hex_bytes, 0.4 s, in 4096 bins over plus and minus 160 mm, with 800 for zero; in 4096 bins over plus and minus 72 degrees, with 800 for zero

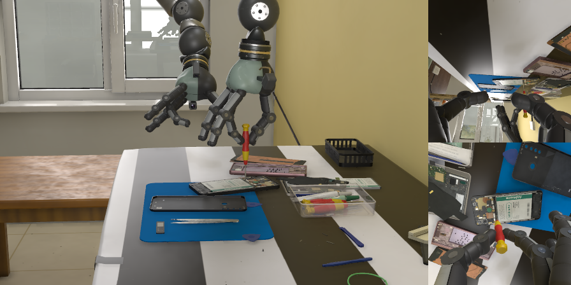R 62 255 1168, -8 100 -3, -92 -9 -37, 5, tips 0 -13 144, 23 78 145, 0 11 146, -23 78 145. L -35 266 1324, 4 70 -71, 100 0 6, 29, tips 0 25 129, 23 -102 129, 0 -22 131, -23 -103 129. Base. Camera 1051, 0 22 97, 100 0 0

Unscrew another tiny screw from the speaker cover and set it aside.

83D7FC7F4800800800FFF800800800800800800800800800800800800800800800800800800C4A800800800800800800800800800800800800800800800
